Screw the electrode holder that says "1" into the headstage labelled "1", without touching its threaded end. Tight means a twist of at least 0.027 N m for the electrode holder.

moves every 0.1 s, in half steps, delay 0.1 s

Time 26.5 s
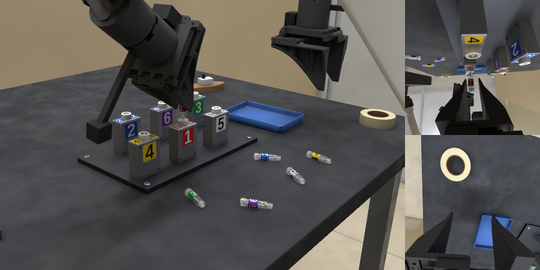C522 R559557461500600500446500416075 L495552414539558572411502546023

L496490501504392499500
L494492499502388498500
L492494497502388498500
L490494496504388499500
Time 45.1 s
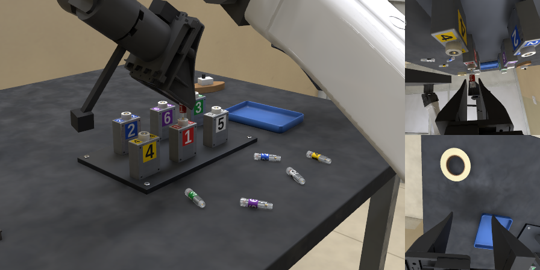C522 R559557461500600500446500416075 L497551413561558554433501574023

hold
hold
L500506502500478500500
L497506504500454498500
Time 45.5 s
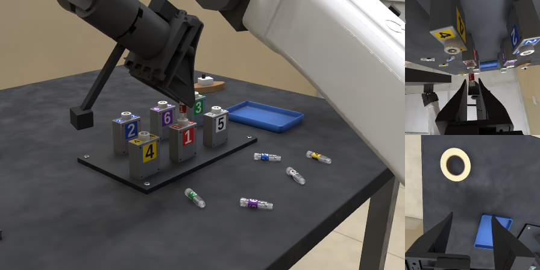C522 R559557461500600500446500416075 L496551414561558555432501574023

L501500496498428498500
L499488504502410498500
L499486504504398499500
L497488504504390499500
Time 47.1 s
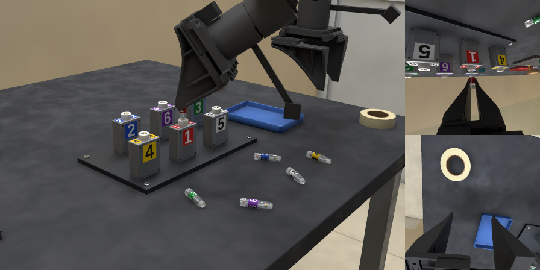C522 R559557461500600500446500416075 L493551413419557516484505401009

L501500504500520502500
L501500506500544502500
L507502509502572500500
L508502511500594500500
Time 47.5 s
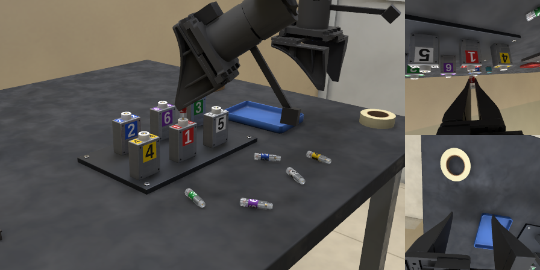C522 R559557461500600500446500416075 L492551413423556530466504406009

L511502510500606500500
L511502508500612502500
L513502506500614502500
L514502504500616502500
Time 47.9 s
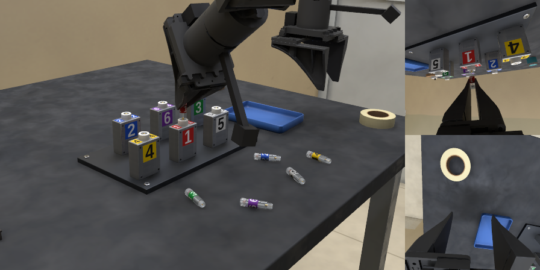C522 R559557461500600500446500416075 L493551414461556573413503451009

L514500500500616502500
L512498498500614502500
L509498495498610502500
L507498495498604500500
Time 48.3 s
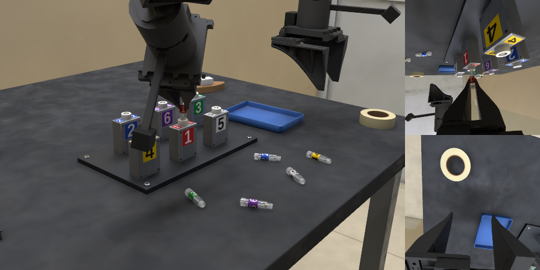C522 R559557461500600500446500416075 L495551414522557579403502526009

L507496495500588500505
L507496495502566498500
L503496496502538498500
hold
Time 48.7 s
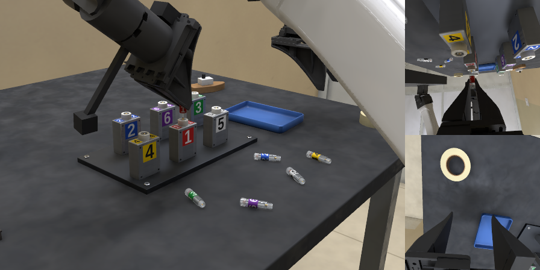C522 R559557461500600500446500416075 L496552413559559556430502572009

hold
L504496501502502498500
hold
L504496501
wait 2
L502496500502502498521
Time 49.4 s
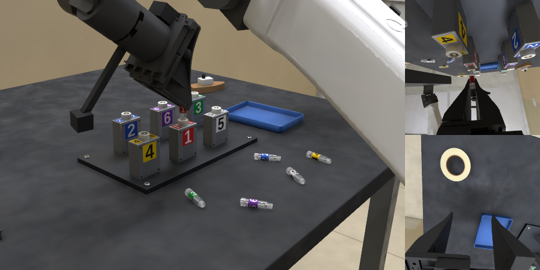C522 R559557461500600500446500416075 L496552413561559554433502574009

L504496501
hold
hold
L500494500
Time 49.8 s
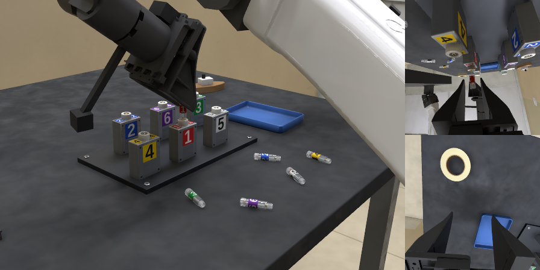C522 R559557461500600500446500416075 L496552413561559553433501574030

L499490496
L495480493502500498509
L490470484
L486460474502500498513
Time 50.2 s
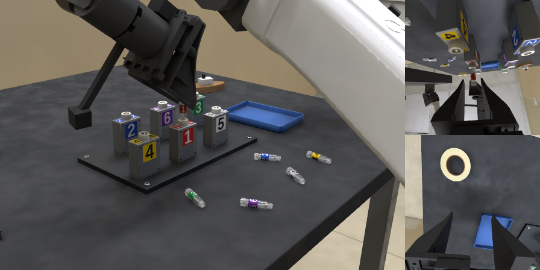C522 R559557461500600500446500416075 L496550412561558553433502574039

L486456461
L488460458
L493466465
L497478479
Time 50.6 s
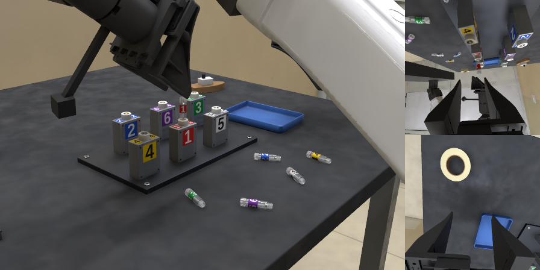C522 R559557461500600500446500416075 L493543404561558554433502574045

L499488492
hold
L502494498
hold
hold
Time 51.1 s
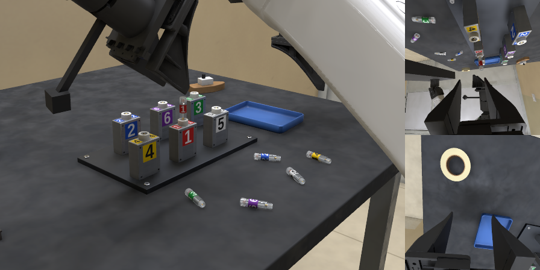C522 R559557461500600500446500416075 L493542402561558554433502575045

hold
hold
hold
hold
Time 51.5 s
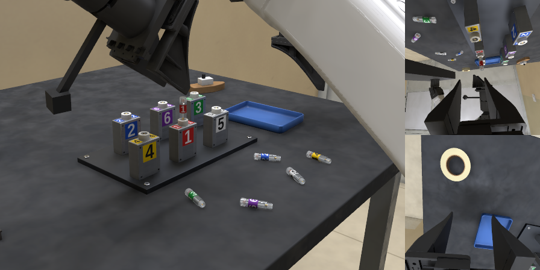C522 R559557461500600500446500416075 L493542402561558553433502575045

hold
hold
hold
hold
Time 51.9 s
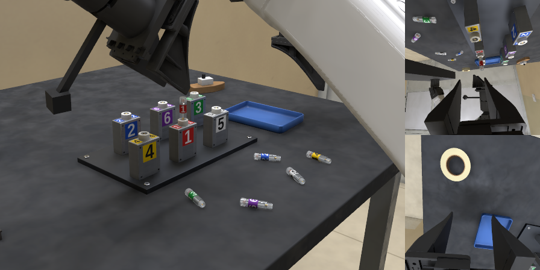C522 R559557461500600500446500416075 L493542402561558553433502575045

done
